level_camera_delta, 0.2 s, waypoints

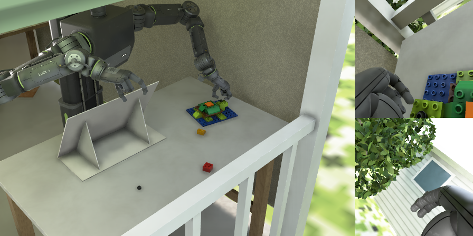R -137 662 1154, 48 87 -14, 83 -50 -24, 69, tips 13 -1 104, 20 80 105, 5 80 105, -8 34 55, -18 33 50. L 208 1019 1729, 0 100 0, -96 0 28, 15, tips 14 -20 90, 15 -58 91, 6 -37 62, -8 -34 55, -18 -33 50. Base. Camera 1077, 0 55 84, 100 0 0

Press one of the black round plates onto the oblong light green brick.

R500500500500500500501t500500500m500500500r500500500l500500500 L501511500500500500499t500499500i500500500m500500500r500500500l500500499 B500500500
